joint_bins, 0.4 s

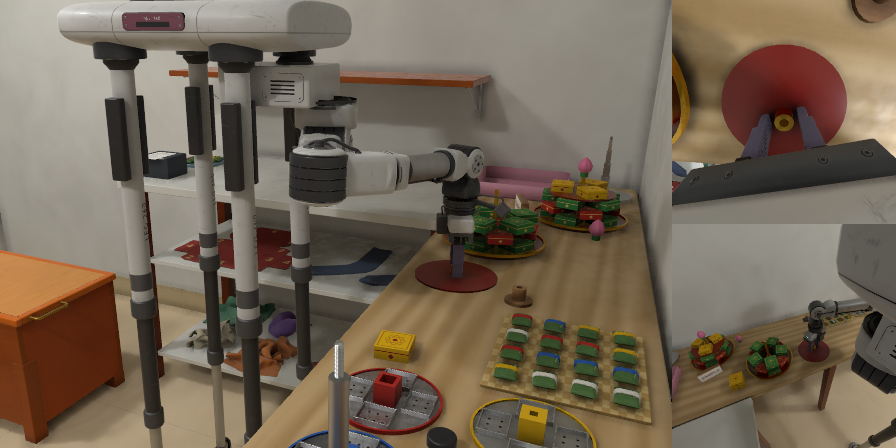R joints 79 94 -92 142 -89 86 51, 538 -40 20, 1 0 -100, 21 -98 0, 37. Torso joints 564. Base. Camera 654 -1218 479, -29 91 -30, 95 31 1

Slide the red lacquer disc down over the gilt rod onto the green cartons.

128 128 128 128 128 128 128 23 128 128 128 128
